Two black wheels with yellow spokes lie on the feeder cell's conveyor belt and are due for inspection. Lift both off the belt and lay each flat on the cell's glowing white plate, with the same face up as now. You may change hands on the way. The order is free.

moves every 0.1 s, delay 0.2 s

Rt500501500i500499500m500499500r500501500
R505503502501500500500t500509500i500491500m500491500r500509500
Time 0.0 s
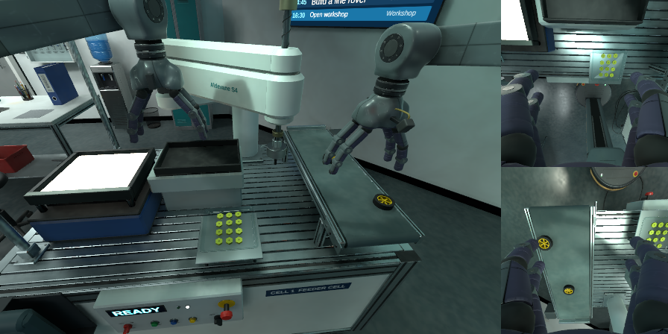C535 R575577364500600500400500491152t522413676i522587676m478587676r478413676e621504268 L447562377500600500600500509151t522588676i522412676m478412676r478588676e395514287

R513508505503501500500t500512500i500488500m500488500r500512500
R523514507508503499500t500511500i500489500m500489500r500511500
R531518509512504499500t500508499i500490499m500490499r500510499
R534519509515505499500t500505500i500489500m500489500r500511500
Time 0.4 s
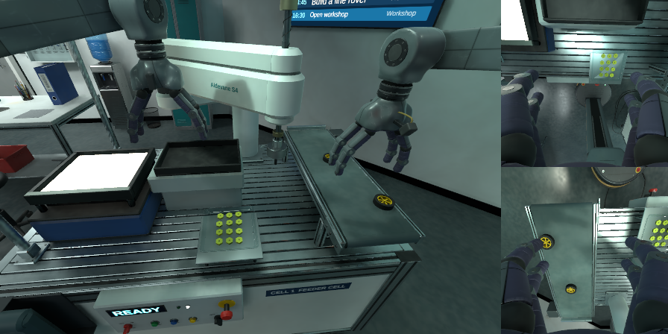C535 R579580366500600503400501492136t522423676i522577676m478577676r478423676e622505267 L448562377500600500600500509151t522588676i522412676m478412676r478588676e395514287

R532519509516505499500t500505500i500489500m500489500r500511500
R529518508517505498500t500506500i500488500m500488500r500512500
R527518507517505498500t500508500i500489500m500489500r500511500
R526518507517505499500t500508500i500490500m500490500r500510500e517524473
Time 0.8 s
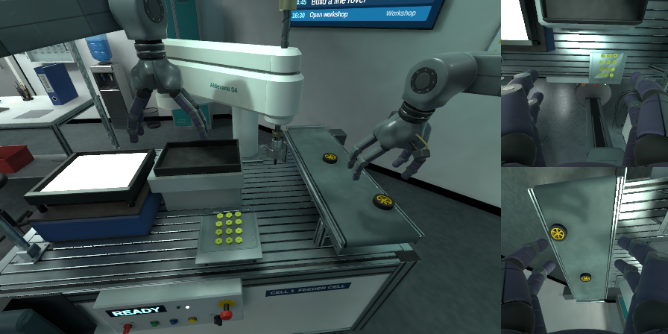C535 R593588371503597526400503500116t522430676i522565676m478565676r478435676e632513258 L447562377500600500600500509151t522588676i522412676m478412676r478588676e394514287

R528520507517505500500t500508500i500495500m500495500r500505500e511516473
R530523508516505500500t500508500i500497500m500497500r500503500e506507475
R531526508515504500500t500498500i500498500m500498500r500502500
R527524507511503500500t500506500i500485499m500485499r500515499
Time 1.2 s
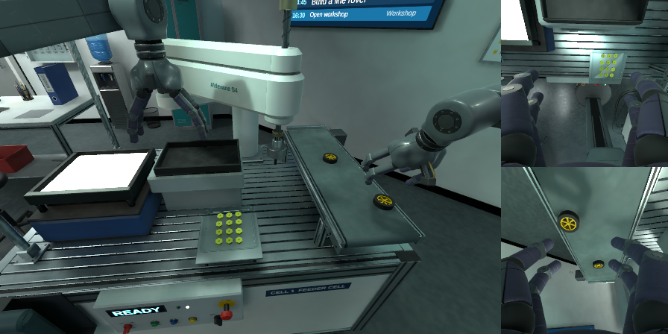C535 R606597375506587549400502508096t522440676i522555676m478555676r478445676e639523246 L447562377500600500600500509151t522588676i522412676m478412676r478588676e395514287

R521519506506502500500t500502500i500499500m500499500r500501500
R513512504503501500500t500502500i500501500m500501500r500499500
Rt500502500i500507500m500507500r500493500
hold
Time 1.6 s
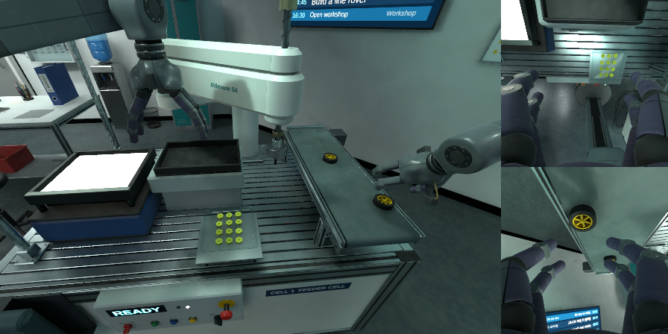C535 R616606378507579561401500512084t522444676i522548676m478548676r478452676e640525240 L447562377500600500600500509151t522588676i522412676m478412676r478588676e395514287

hold
hold
hold
R500507504
